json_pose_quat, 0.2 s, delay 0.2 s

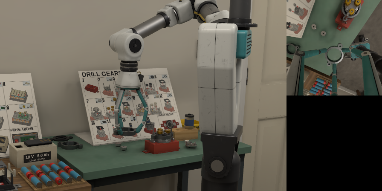R 366 -265 103, 1 0 -100, -75 66 0, 59, tips 0 -36 199, 31 18 199, -31 19 199. Base. Camera -153 1188 500, 30 -94 -18, -95 -31 4
{"arm": {"position": [0.366, -0.265, 0.103], "rotation": [0.003, -0.414, 0.910, 0.001], "gripper": 0.059, "thumb": [0.000, -0.036, 0.199], "index": [0.031, 0.018, 0.199], "middle": [-0.031, 0.019, 0.199]}, "base": [0.000, 0.000, 0.000]}

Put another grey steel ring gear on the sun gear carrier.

{"arm": {"position": [0.311, -0.347, 0.139], "rotation": [0.001, -0.418, 0.909, 0.000], "gripper": 0.044, "thumb": [0.000, -0.013, 0.193], "index": [0.000, 0.000, 0.189], "middle": [0.000, 0.000, 0.189]}}
